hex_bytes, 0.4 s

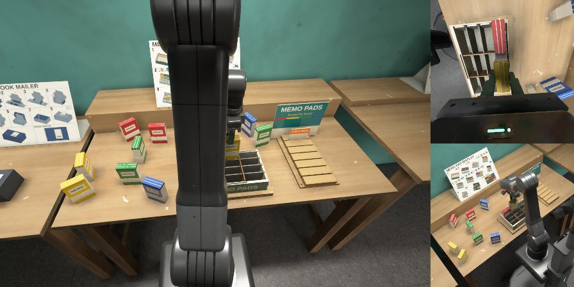R 55 520 565, 0 100 0, -11 0 99, 30. Base. Head -6 44. Camera 698, 0 70 72, 100 0 0

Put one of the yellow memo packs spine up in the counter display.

7FB80C9E68077E57FFC8A800800800800800
